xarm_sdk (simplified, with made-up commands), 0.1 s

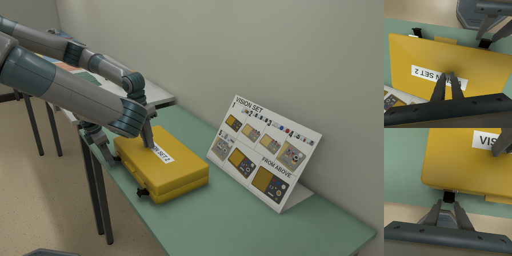R 448 -43 25, 26 0 -97, -3 -100 0, 40. L 587 -138 103, 8 -21 -97, -29 93 -22, 15. Base. Camera 107 -1097 743, 52 71 -47, 81 -58 1
right.set_servo_cartesian([448.4, -42.7, 25.4, -179.8, -14.9, -1.6])
right.set_gripper_position(266)
left.set_servo_cartesian([587.1, -138.1, 103.3, -167.1, 0.8, -162.3])
left.set_gripper_position(99)
base.move(0.0, 0.0, 0.0)

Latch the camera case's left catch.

right.set_servo_cartesian([448.4, -43.2, 25.6, -179.8, -14.8, -1.6])
right.set_gripper_position(259)
left.set_servo_cartesian([586.9, -138.5, 98.8, -166.9, 0.7, -162.3])
base.move(-0.1, -0.1, 0.0)
